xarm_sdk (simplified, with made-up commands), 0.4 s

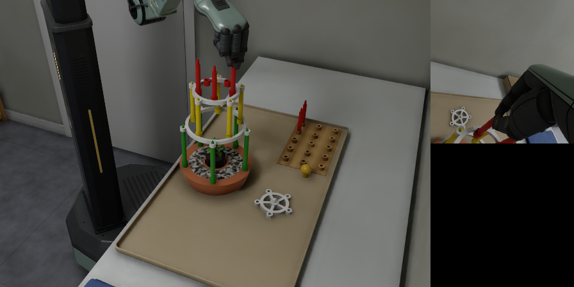R 183 -587 387, 3 -10 -99, 17 -98 11, 0, tips 20 47 148, 23 67 151, 8 54 76, -14 51 68. Base. Camera -276 -1494 907, 33 72 -60, 91 -41 0
arm.set_servo_cartesian([182.9, -587.4, 387.1, 174.0, -0.9, 10.1])
arm.set_gripper_position(0)
arm.move_thumb(20.1, 47.1, 148.4)
arm.move_index(22.9, 67.0, 150.6)
arm.move_middle(8.0, 53.7, 76.0)
arm.move_ring(-13.8, 51.2, 68.0)
base.move(0.0, 0.0, 0.0)

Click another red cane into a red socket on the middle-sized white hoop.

arm.set_servo_cartesian([182.7, -587.0, 368.3, 174.4, -0.8, 10.1])
arm.move_thumb(21.0, 61.3, 143.3)
arm.move_index(24.4, 50.8, 144.7)
arm.move_middle(8.0, 53.7, 75.9)
arm.move_ring(-13.8, 51.3, 66.9)
